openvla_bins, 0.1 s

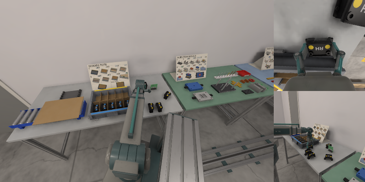R 26 104 978, 0 72 70, 31 66 -68, 69. Base. Camera 799, 0 -71 -70

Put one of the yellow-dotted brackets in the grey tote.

128 118 118 128 128 128 154 128 128 128
